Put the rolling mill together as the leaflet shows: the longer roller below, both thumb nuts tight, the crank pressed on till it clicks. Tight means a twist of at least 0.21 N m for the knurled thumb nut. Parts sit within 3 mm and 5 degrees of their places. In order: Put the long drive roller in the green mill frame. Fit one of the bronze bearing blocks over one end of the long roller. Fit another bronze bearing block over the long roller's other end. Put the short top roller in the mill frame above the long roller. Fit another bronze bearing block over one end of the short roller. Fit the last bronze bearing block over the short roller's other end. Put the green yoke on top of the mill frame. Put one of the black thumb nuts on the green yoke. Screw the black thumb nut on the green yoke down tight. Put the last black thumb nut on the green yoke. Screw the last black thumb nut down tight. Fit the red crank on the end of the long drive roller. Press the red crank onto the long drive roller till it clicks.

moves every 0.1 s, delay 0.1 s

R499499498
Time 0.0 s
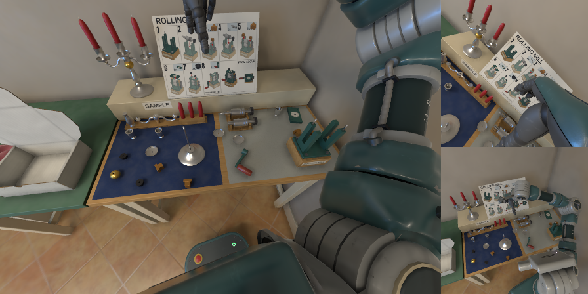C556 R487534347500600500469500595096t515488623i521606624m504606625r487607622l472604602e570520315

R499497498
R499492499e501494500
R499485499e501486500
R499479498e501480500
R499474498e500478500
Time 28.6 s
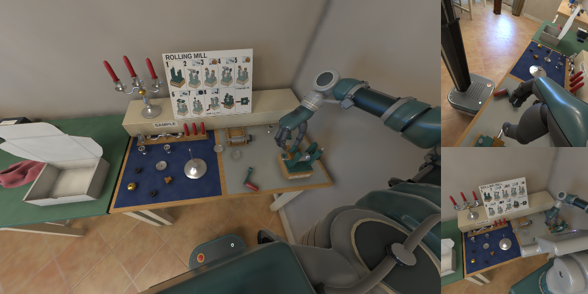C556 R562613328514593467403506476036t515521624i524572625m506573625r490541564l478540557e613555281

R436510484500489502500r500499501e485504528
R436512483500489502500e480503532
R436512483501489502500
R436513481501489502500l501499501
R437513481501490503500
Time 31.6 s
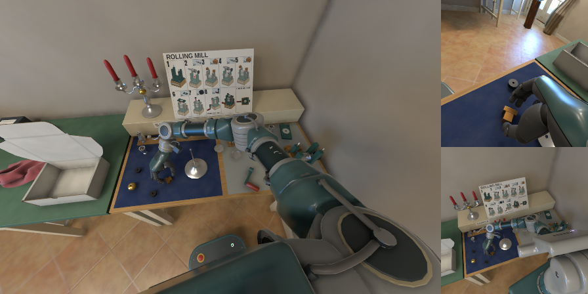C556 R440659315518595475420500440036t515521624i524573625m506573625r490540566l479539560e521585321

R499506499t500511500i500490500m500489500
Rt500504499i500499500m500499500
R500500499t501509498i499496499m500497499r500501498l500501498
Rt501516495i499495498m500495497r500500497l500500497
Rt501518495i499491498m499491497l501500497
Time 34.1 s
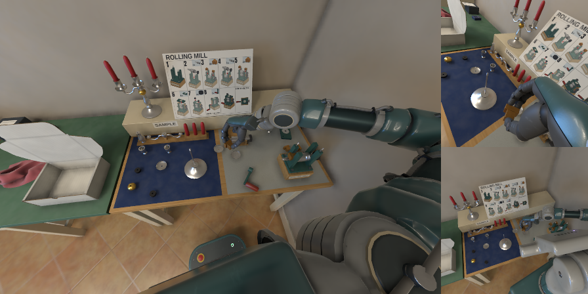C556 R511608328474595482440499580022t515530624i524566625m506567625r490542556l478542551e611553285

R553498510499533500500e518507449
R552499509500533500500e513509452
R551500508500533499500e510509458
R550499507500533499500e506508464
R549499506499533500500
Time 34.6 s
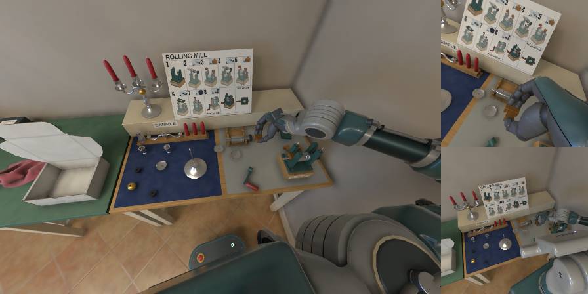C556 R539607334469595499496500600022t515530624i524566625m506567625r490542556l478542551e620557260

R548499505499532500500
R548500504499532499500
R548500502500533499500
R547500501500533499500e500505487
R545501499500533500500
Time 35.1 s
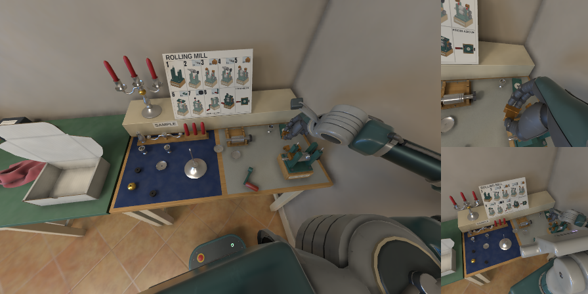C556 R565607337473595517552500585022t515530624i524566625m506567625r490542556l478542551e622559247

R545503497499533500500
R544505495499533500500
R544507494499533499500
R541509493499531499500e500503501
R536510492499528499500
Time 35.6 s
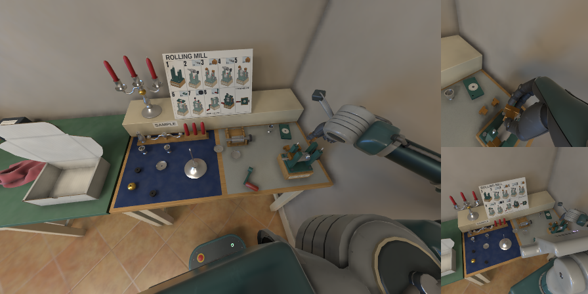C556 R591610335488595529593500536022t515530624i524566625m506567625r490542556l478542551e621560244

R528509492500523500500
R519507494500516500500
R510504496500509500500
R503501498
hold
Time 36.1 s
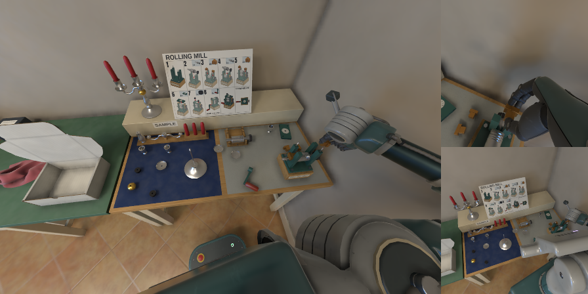C556 R601613333496595531599501511022t515530624i524566625m506567625r490542556l478542551e621561245

R499499499500500499500
R499499499
hold
R499503500
R499511501502499498500
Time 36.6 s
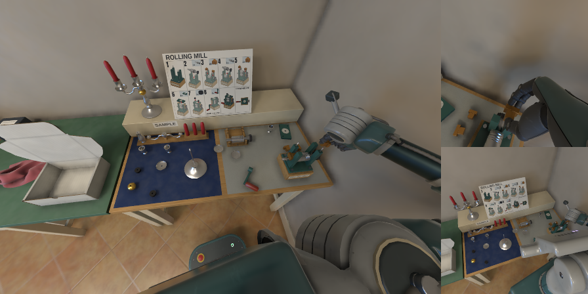C556 R601613333497595531599500511022t515530624i524566625m506567625r490542556l478542551e621561245

R499516501503499498500
R498515500
R499512500
R499513499
R499516499
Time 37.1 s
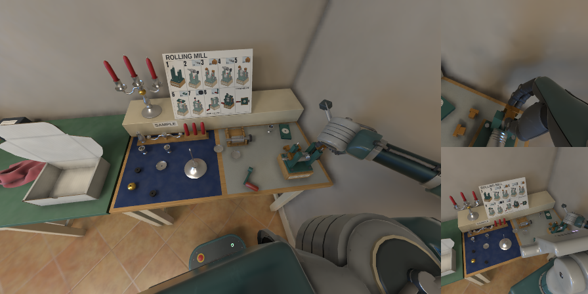C556 R601621334498594533599498512022t515530624i524566625m506567625r490542556l478542551e621560246

R499520499
R499522500t501509498i499495499m500496499
R499521499t499500500i500499500m500499500e499501508
R498517499t500499500i500501500m500501500e499502507
R497512499t500499500i500502500m500502500
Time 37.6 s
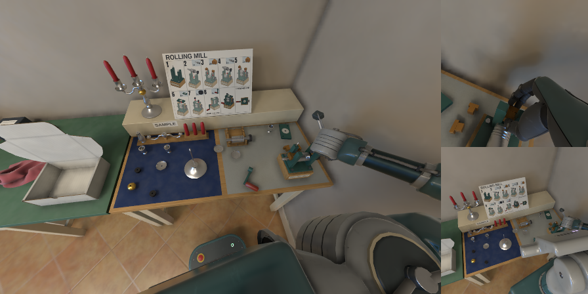C556 R601631333498594533599498512024t515528624i524567625m506567625r490542556l478542551e621559250

R497507499t500498500i500503500m500502500
Rt500497500i500504500m500503500
Rt500497500
Rt500497500i500501500r500499502l500499501
Rt500497500r500499504l501498503
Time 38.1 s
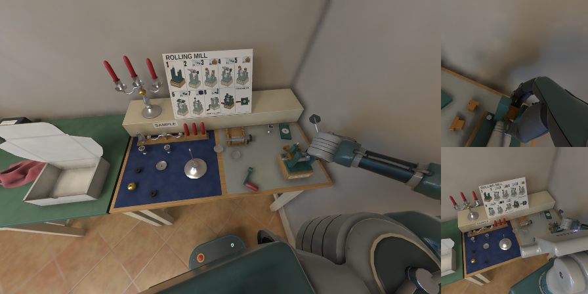C556 R600634333498594534599498512030t515525624i524571625m506571625r490542556l478542551e621559252

R499493499l501498506
R499482499r500499506l500499504
R499472499i500501500
R499468499t500499500r500500504l500500502
R497470501499498499500t500494500i500506500m500506500r500500502
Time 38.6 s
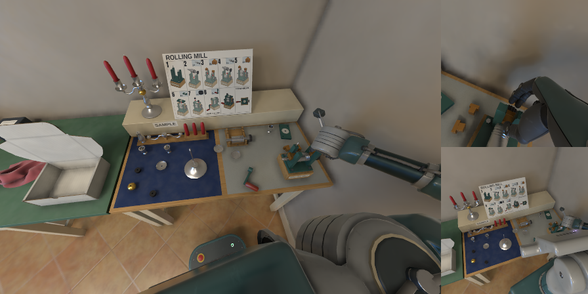C556 R600626333498594533599498512033t515523624i524571625m506571625r490540563l478540556e621559249

R494476505498494499500t500493500i500506500r500500502
R485483516495488499500l500500501
R472490528493482498500m500502500e497497532
R459497538491478497500l501500501e494494549
R452503542490477496500e488492559
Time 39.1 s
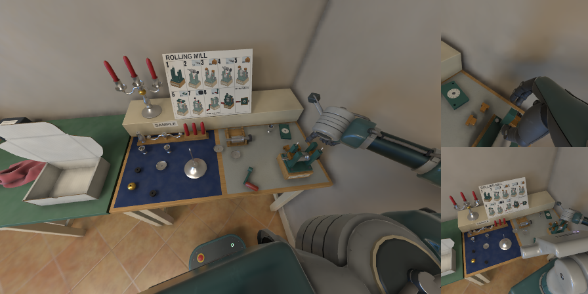C556 R592617342494597525595497532046t515516624i524577625m506577625r490540566l478540558e621558254

R448509541490475495500
R446515536490472494500l500499501
R446520529490470492500
R447524521491470491500
R448527516492470490500
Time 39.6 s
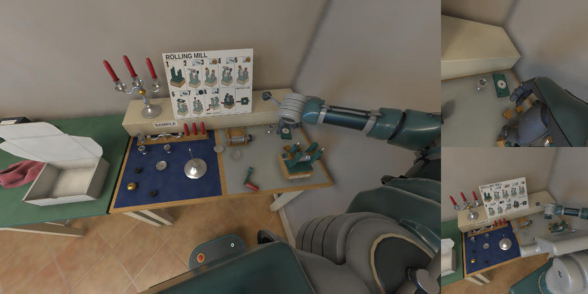C556 R565624359499600503568498573046t515516624i524577625m506577625r490540566l479539560e612554284

R448529513493469489500e467499544
R447530513494469488500e463500544
R446529514496469487500e457503542
R448527514497471487500
R452524513498473488500
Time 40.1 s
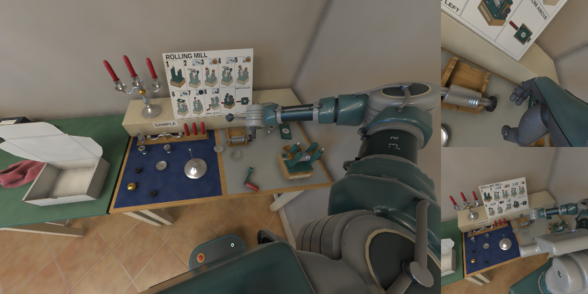C556 R539640367521598496519500598046t515516624i524577625m506577625r490540566l479539560e593554308

R461520510500478491500
R473514506501484494500
R485508502501491496500
hold
hold
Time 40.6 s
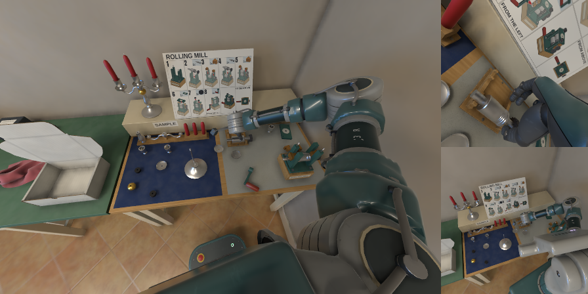C556 R524648371534594504488500599046t515516624i524577625m506577625r490540566l479539560e578557319

R500499499
hold
R499503499
R500511499
R501517499e495508502
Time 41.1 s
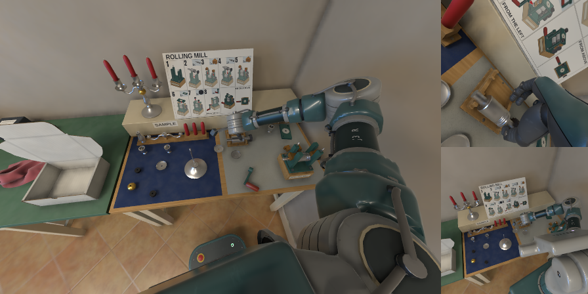C556 R524649372534594504489500599046t515516624i524577625m506577625r490540566l479539560e577558319

R501519499500499500500e495507502
R499518499e494509502
R499516499e494509502
R500511499t500505500i500495500m500495500
R500506499t500511500i500489500m500489500
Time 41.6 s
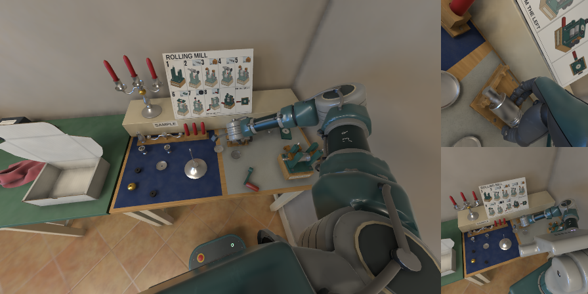C556 R525659372534594504488500599046t515516624i524577625m506577625r490540566l479539560e574562320

Rt500512500i500488500m500488500
Rt500510500i500490500m500498500
Rt501505499i500498499m500497498
Rt502517495i499493497m499491496r500501498l501501498
Rt503528490i498486495m499485494r500500497
R499494498t503530489i498484495m499484494l501500497
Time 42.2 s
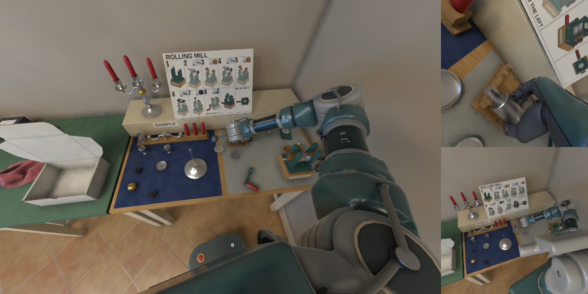C556 R525660372534594504488500599033t515523624i524570626m506571625r490540566l479539559e574563320

R499484498t503531489i498483495m499482494r500500497l500500497
R502473498t503530490r500500497
R506463495r500500497l500500498
R515458489t502531489r500500497l501501498e525480487
R526455484e536477479
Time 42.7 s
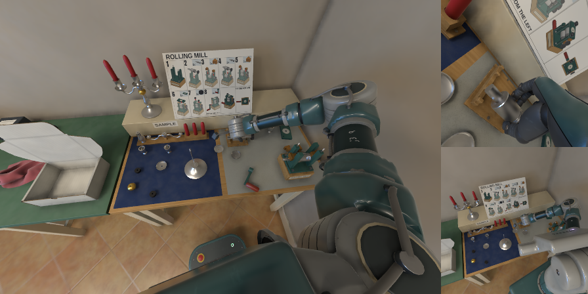C556 R526652370534594504488500599031t516524624i524569625m506570625r490540561l479540555e579559318

R535457478t501531489m500484494r500501497l500501498e543480468
R540460475
R541463474
R542463474r499501498l500501498
R541464473
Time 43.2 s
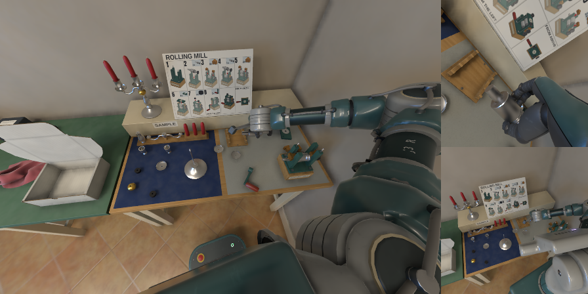C556 R544632360534594504488500599031t516524624i524569625m506570625r490541558l479541553e600551301

R541465471
R542467470500501500500t500531489r500502499
R543471468e526522430
R544475467e519527428
R545480466e511529427
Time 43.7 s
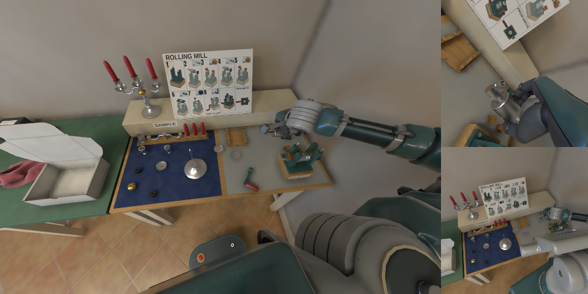C556 R566615346534594504489500599031t516524624i524569625m506570625r490543556l478542551e618557268

R544487469e504525432
R540497476e499517444
R530505485e498509460
R519509494e498504478
R509508499e499504490
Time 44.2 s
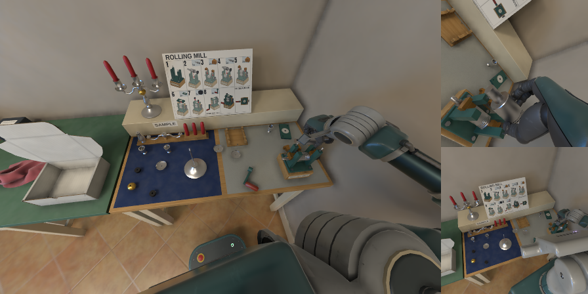C556 R588611333534594504489500599031t515524624i524569625m506570625r490543556l478542551e620568238

R503503500e499503497
Re500500499
hold
hold
R498505500500499498500
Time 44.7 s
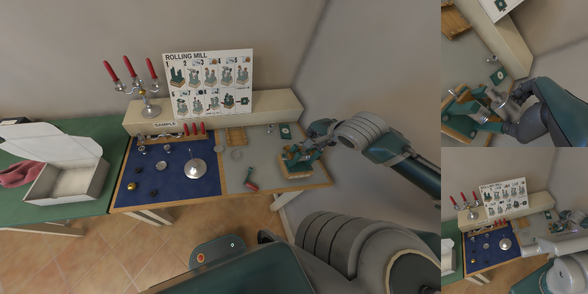C556 R591614332534594504489500599031t515524624i524569625m506570625r490543556l478542551e620568235

R498513501500498497500
R498515501
R498511500
R498508499500500499500
R499508499
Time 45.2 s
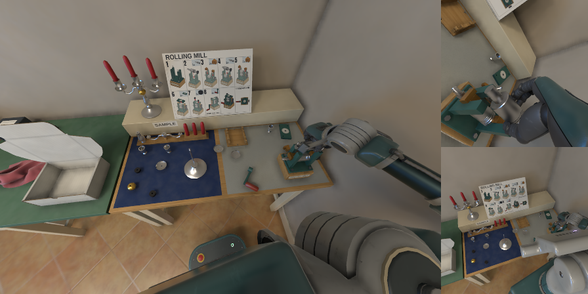C556 R590620333536593504487500599031t515524624i524569625m506570625r490543556l478542551e620567236

R499510500e500503500
R499515499t500524493i498488497m500488496
R499516499t500508498i499496499m500496499
R499516499t500499500i500501500m500501500
R499513500t500499500i500501500m500501500
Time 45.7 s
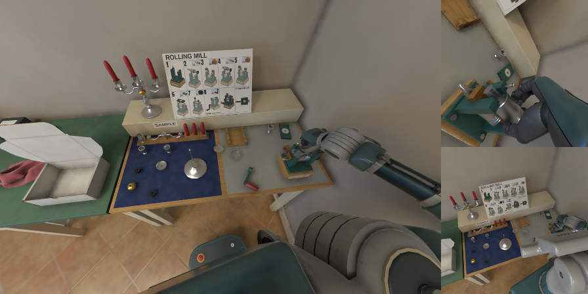C556 R591628333537593504487501599032t515523624i524569625m507571626r490543556l478542551e620568238

R498509499t499499500i500501500m500502500
R499507498t500499500i500502500m500503500
Rt500495500i500506500m500506500r500499501l500499501
Rt500493500i500508500m500506500r500499502
Rt500495500i500505500m500504500r500498506l501498505
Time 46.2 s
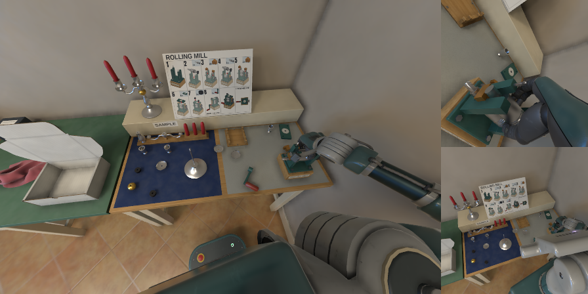C556 R591632333537593504487501599039t515520624i524573625m507574626r490543556l478541551e620567239

R499499500t500498500r500499504l501499504
R499491500t500501500r500497504
R499480499t500501500r500499505l501498503e499502494
R499475498l501499503
R499477499
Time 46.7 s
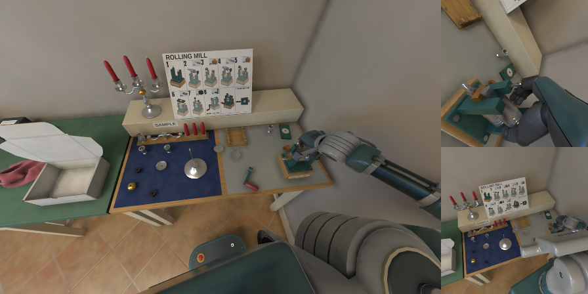C556 R591629333537593504487501599047t515516624i524578625m507578626r490539562l479539556e620568238

R499485500l500500501
Rr500500501l500500501
hold
hold
hold
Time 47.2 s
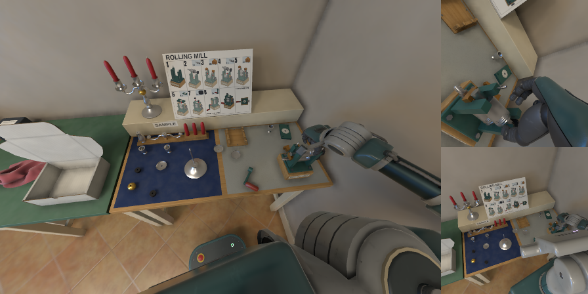C556 R591622333537593504487501599047t515516624i524578625m507578626r490540566l479539559e620567237

hold
Re501494501
Re503485502
R499499499e503479504
Re503477504
Re502477506
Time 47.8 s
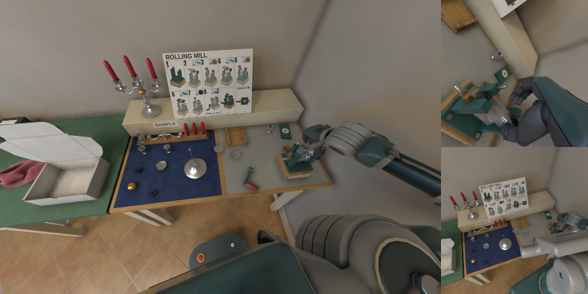C556 R591622333537593504487501599047t515516624i524578625m507578626r490540566l479539559e621562238

Re502478506
R499499500
hold
Re499476507
Re499468511
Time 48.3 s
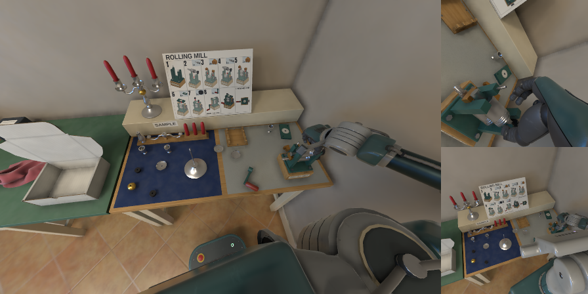C556 R591622333537593504487501599047t515516624i524578625m507578626r490540566l479539559e622554241

Re498474511
Re498482507
Re498483506
Re497482508
hold
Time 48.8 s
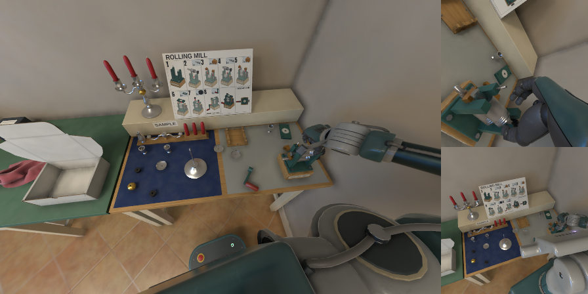C556 R591622333537593504487501599047t515516624i524578625m507578626r490540566l479539559e621542246

R499499500
hold
hold
hold
R499496503499499506500t500505500i500495500m500495500
R498493508497497511500
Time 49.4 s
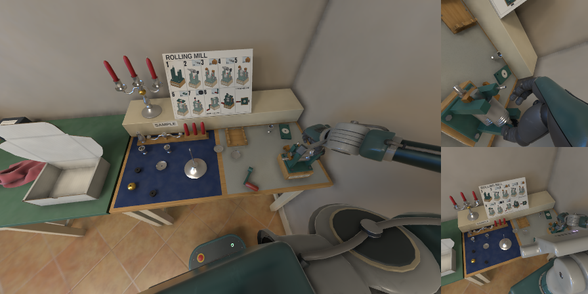C556 R591622333537593504487501599047t515516624i524578625m507578626r490540566l479539559e620539247

R498491513496496515500t500502500i499499500m500499500
R496494518495496516500t500507499i499497500m500496499r500500499l500501500
R496500524495497516500t500501500i500499500m500499500r500500501l500501501
R495508528495497516500t500504499i500497499m500497499r500501500l500501500
R496517530495497515500t500498500i500499500m500501500r500500501
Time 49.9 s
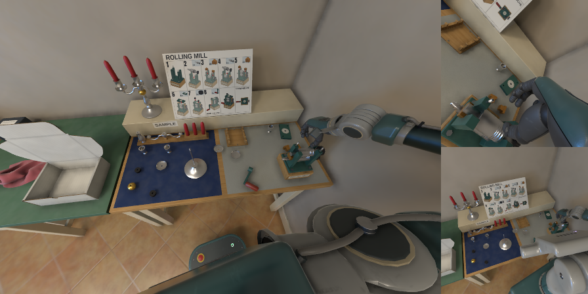C556 R589620341513599498481505598035t515523624i523573625m507572625r490540565l479539559e620537250

R497525530495497515500
R498531528495497514500l500499500
R499534525496497513500i500501500
R500535520496497511500
R502535514496497510500
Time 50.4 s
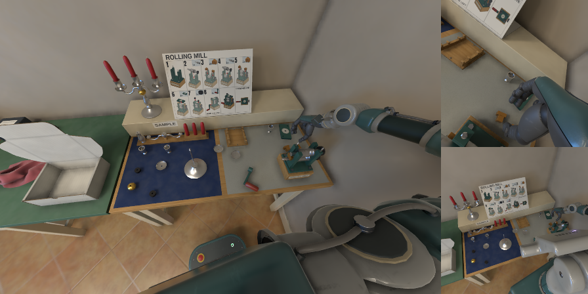C556 R587634356487598488474508596037t515521624i523572625m507573625r490540566l478539559e619549266

R504535508496498510500
R505535504496498509500
R504529501497498508500
R503521499498498506500
R501511498
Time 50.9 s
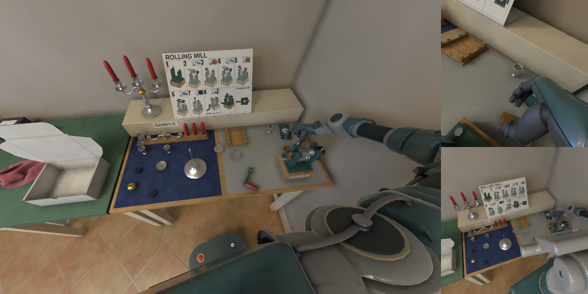C556 R589652360470593480468511594037t515521624i524573625m507573625r490540566l478539559e614560278

R500503498500500501500
hold
hold
R498507498
R498514497
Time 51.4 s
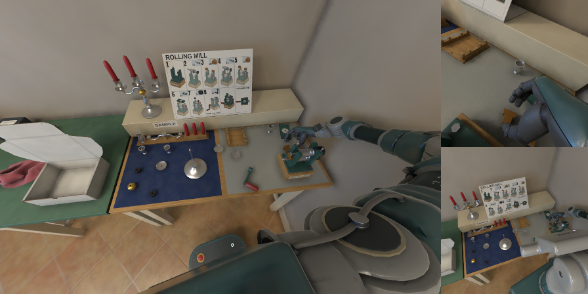C556 R589655360468592479467510594037t515521624i524573625m507573625r490540566l478539559e613562280

R498516497499500500500
R500512498t500502500i500498500m500497500
R499508499t500508500i500492500m500492500
Rt500503500i500496500m500497500
Rt500506499m500498499r500500499
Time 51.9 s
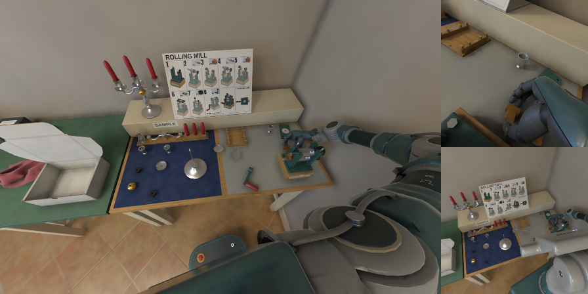C556 R589662359467592478467511594032t515523624i524571625m507570625r490540566l478539559e612566282

R499499498t501512497i499495499m499495498r500500497l501501498
Rt502520495i499491498m499491497l501501497
Rm499491497r500500497
R499497499i499491497m500491497r500500497l501500498
R498489499500498500500t501516495r500500497l500500498
